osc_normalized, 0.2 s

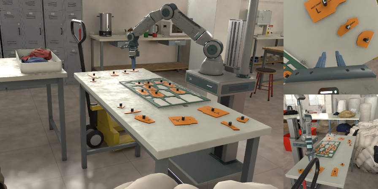R 393 -493 891, -4 3 -100, -56 -83 0, 32. Base. Camera 1275 1430 1329, -43 -85 -30, -90 44 4

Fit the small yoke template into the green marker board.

[0.082, -0.304, -0.032, -0.020, -0.023, 0.141, 0.43, 0.000, 0.000, 0.000]
